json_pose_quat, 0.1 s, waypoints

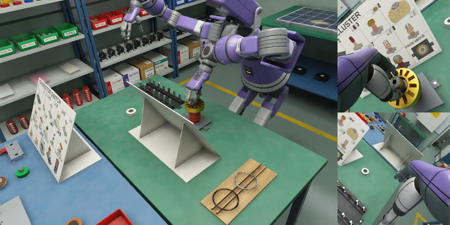R 445 -466 337, 0 0 -100, 97 25 0, 96, tips 15 -12 123, 21 106 124, 4 106 125, -13 107 122. L 461 7 134, -1 1 -100, -100 -2 1, 33, tips 15 -23 125, 23 -71 125, 6 -71 125, -10 -40 66. Base. Camera 1175 740 794, -49 -65 -58, -76 64 -7
{"right": {"position": [0.445, -0.466, 0.337], "rotation": [0.000, -0.612, -0.790, 0.002], "gripper": 0.096, "thumb": [0.015, -0.012, 0.123], "index": [0.021, 0.106, 0.124], "middle": [0.004, 0.106, 0.125], "ring": [-0.013, 0.107, 0.122]}, "left": {"position": [0.461, 0.007, 0.134], "rotation": [0.002, -0.715, 0.699, 0.006], "gripper": 0.033, "thumb": [0.015, -0.023, 0.125], "index": [0.023, -0.071, 0.125], "middle": [0.006, -0.071, 0.125], "ring": [-0.010, -0.040, 0.066]}, "base": [0.000, 0.000, 0.000]}

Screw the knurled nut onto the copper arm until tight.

{"right": {"rotation": [0.000, -0.614, -0.789, 0.001]}, "left": {"position": [0.460, 0.006, 0.133], "rotation": [0.003, -0.869, 0.494, 0.009], "gripper": 0.034}}
